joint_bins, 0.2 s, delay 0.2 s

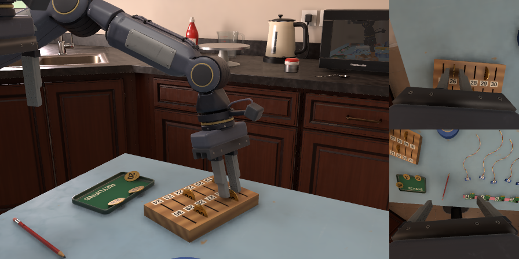R joints -40 32 -9 84 -13 75 36, 446 -14 248, 0 0 -100, 0 -100 0, 110. L joints 8 63 4 48 -19 55 -26, 703 249 43, 23 -11 -97, -44 -90 0, 22. Torso joints 515. Camera 872 -418 381, -32 90 -30, 94 34 -1

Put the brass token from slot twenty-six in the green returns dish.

128 128 128 128 128 128 128 255 128 128 128 128 128 129 128 1 128
